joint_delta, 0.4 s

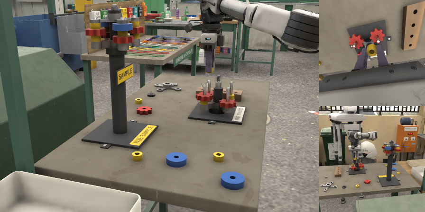R joints -29 101 81 90 78 99 133, 754 -165 1010, 0 0 -100, -28 -96 0, 24. Torso joints 615. Base. Camera 903 983 1265, 2 -94 -33, -100 -2 0

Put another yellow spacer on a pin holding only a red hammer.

R523483521506516480485490 B500500500
